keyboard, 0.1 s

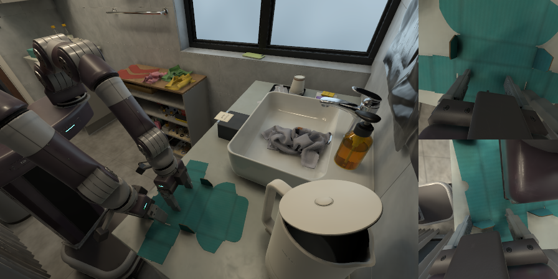R -215 538 304, 20 96 21, 94 -13 -32, 78. L -128 543 369, 20 98 -7, -37 0 -93, 78. Base. Camera 559, -5 64 76, 100 7 0

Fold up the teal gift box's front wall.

R> d2 r4 x3
